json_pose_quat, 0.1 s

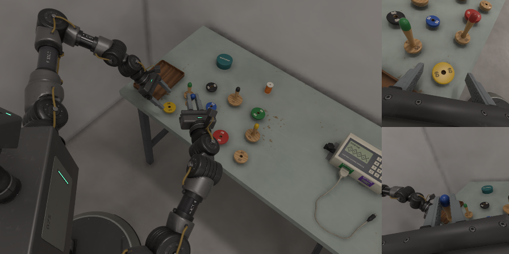R 531 347 306, -7 100 -4, 98 6 -16, 18. L 441 531 76, 65 -27 -71, -39 -92 0, 86. Camera 419 -296 1120, 10 54 -84, 99 -10 5
{"right": {"position": [0.531, 0.347, 0.306], "rotation": [0.544, -0.534, -0.484, -0.430], "gripper": 0.018}, "left": {"position": [0.441, 0.531, 0.076], "rotation": [0.075, 0.906, -0.183, 0.375], "gripper": 0.086}}

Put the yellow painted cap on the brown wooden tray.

{"right": {"gripper": 0.000}, "left": {"position": [0.444, 0.529, 0.066]}}
